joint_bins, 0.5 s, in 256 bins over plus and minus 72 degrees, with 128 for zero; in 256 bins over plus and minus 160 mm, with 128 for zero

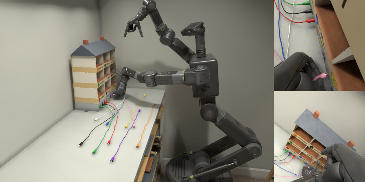R joints 137 -17 -47 33 53 -114 43, 497 82 497, 0 0 -100, 100 0 0, 72, tips 15 -12 123, 15 106 124, 6 44 74, -10 40 66, -21 39 60. L joints 88 -12 -80 36 51 -85 159, 683 -57 14, 50 -39 -78, 8 -87 49, 0, tips 18 -36 106, 19 -56 108, 6 -45 63, -10 -43 56, -22 -42 51. Torso joints 199. Base. Camera 156 1629 602, 19 -94 -30, -98 -20 -1

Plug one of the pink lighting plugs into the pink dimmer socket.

128 128 128 127 128 129 127 191 128 128 128 128 128 128 128 128 128 128 128 128 128 128 128 131 115 130 99 129 135 118 0 127 128 128 128 128 126 128 128 128 128 128 128 128 128 128 128 128 128 128
